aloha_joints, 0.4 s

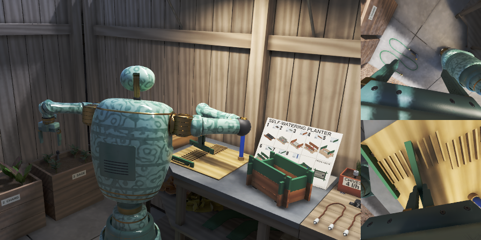R joints 91 63 -79 125 124 -115 45, 424 -270 105, 1 -1 -100, 82 -57 1, 11. L joints 91 19 90 122 54 123 -3, 174 574 101, 0 0 -100, 0 -100 0, 110. Torso joints 245. Base. Camera -1385 -632 813, 92 25 -29, 27 -96 3
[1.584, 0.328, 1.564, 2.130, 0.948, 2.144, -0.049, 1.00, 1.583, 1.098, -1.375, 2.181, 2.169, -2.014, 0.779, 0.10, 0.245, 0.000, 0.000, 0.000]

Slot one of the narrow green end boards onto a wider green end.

[1.584, 0.328, 1.564, 2.130, 0.949, 2.144, -0.049, 1.00, 1.654, 1.448, -1.345, 2.295, 2.312, -2.048, 0.861, 0.00, 0.245, 0.000, 0.000, 0.000]
